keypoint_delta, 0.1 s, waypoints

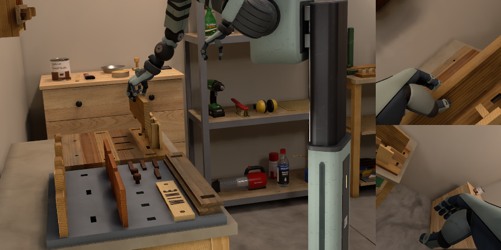R 92 266 2351, -1 100 0, -96 -1 29, 50, tips 13 8 105, 18 71 106, 3 71 105, -10 72 102. L -200 358 1987, -6 97 23, 97 0 24, 14, tips 13 -26 104, 19 -52 105, 5 -52 105, -8 -36 47. Base. Camera 540, -1 23 97, 100 5 0

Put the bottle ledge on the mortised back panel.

R501500500499500499499499499t500500500i500500500m500499500 L499549498489498503516498510t503480493i499511496m499508496r500500500 B499500500
